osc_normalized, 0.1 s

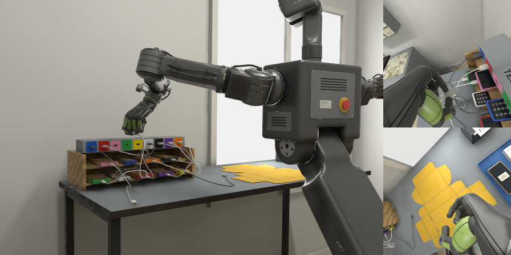R 471 -420 265, -3 91 -42, 55 -33 -77, 8, tips 17 30 107, 18 64 108, 6 44 74, -10 40 66, -21 39 59. L 493 430 205, 20 1 -98, 32 -94 6, 5, tips 19 -32 107, 18 -58 109, 6 -46 62, -11 -43 55, -22 -42 50. Base. Camera -830 940 303, 86 -50 -5, -50 -87 1

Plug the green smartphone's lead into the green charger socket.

[0.000, 0.000, 0.000, 0.000, 0.000, 0.000, 0.82, 0.000, 0.000, 0.000, 0.000, 0.000, 0.000, 0.000, 0.000, 0.000, 0.000, 0.000, 0.000, 0.000, 0.000, 0.000, 0.072, -0.033, -0.077, 0.035, 0.011, -0.105, 1.00, 0.006, -0.019, -0.013, 0.006, 0.013, -0.012, 0.000, 0.000, 0.000, 0.000, 0.000, 0.000, 0.000, 0.000, 0.000, 0.000, 0.000, 0.000]
